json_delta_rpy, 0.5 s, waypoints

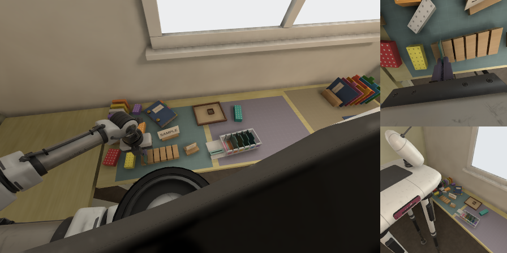R 538 84 71, -1 0 -100, -15 -99 0, 3. Base. Head -20 56. Camera 237 -24 649, 52 -19 -83, -35 -94 0

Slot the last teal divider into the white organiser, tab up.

{"arm": {"position": {"x": -13.2, "y": -64.7, "z": 49.6}, "rotation": {"roll": 0.0, "pitch": -0.1, "yaw": 0.6}, "grip": 0.03}, "base": {"forward": -0.1, "left": 0.0, "turn_left": 0.0}}
